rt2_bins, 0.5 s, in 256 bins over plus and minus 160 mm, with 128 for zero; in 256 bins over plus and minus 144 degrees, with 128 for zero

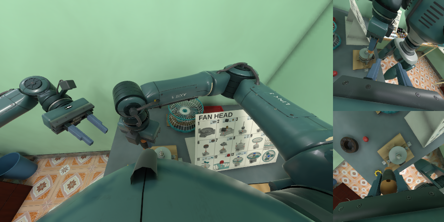R 300 39 1003, 2 -2 -100, -48 -88 1, 33. L 308 175 1072, -55 -69 -48, -83 50 24, 42. Base. Head -8 48. Camera 107 -11 1372, 66 -9 -74, -14 -99 0

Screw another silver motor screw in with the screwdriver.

0 127 127 128 128 128 71 254 128 128 128 128 128 128 157 128 128 128 128 128
